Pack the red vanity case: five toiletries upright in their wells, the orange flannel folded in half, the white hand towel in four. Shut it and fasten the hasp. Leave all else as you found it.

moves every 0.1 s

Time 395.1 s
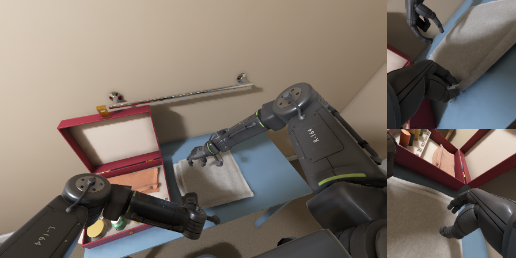C546 R503661352499600500401499512038t513514604i520565605m505565605r492534555l482533550e563558326 L500673308500600500511500401001t513469604i520456605m505456604r492464547l482465543e437592285

R459519514500483499500e452533500
R466526510e463541495
R474531506501495500500e473545491
R484529503e484540489
R492523501e491533490
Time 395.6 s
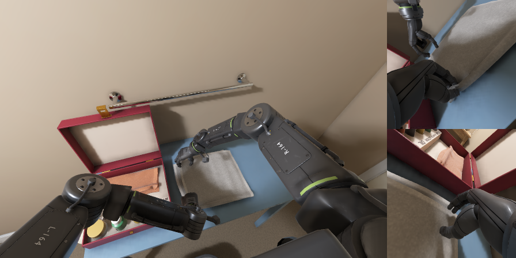C546 R490671357500600499400500495038t513514604i520565605m505565605r492534555l482533550e547573324 L501673308500600500511500401001t513469604i520456605m505456604r492464547l482465543e437592285

R497514500
hold
hold
hold
hold
Rt500505500i500496500m500496500
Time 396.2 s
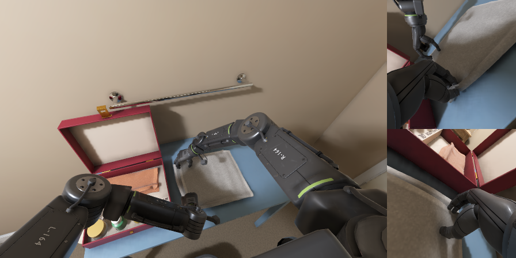C546 R489675357500600500400500496038t513513604i520564605m505564605r492534555l482533550e546577323 L500673308500600500511500401001t513469604i520456605m505456604r492464547l482465543e437593285

hold
Ri500496500m500496500
Rt500505500i500496500m500496500
Rm500496501
Rt500505500i500496501m500496501
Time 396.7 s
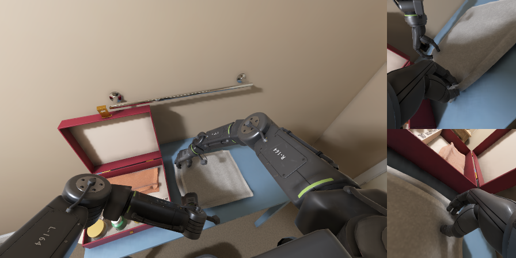C546 R489675357500600500400500496029t513517605i520559605m505559605r492534555l482533550e546577323 L500673308500600500511500401001t513469604i520456605m505456604r492464547l482465543e437593285

Rt500505500i500496500m500496500
Rt499506500i500495500m500495500
Rt499506500i500494500m500495500
Rt499506499i500495500m500495500
Rt500507499i500494500m500495500
